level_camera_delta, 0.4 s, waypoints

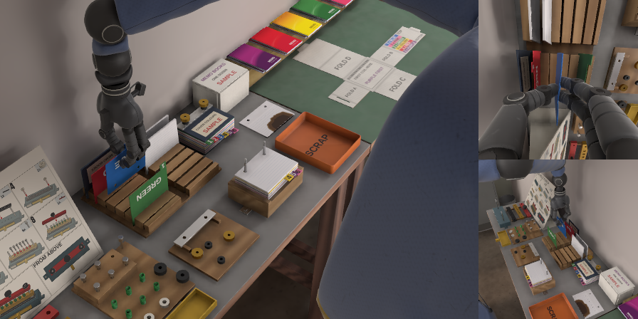R -256 1076 1194, 0 100 -1, 80 0 -59, 0, tips 0 -10 175, 15 8 177, -15 8 177. Base. Camera 2028, 0 67 74, 100 0 0

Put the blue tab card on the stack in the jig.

R524442503486523509500t500526485i500480490m500480489 B500500500
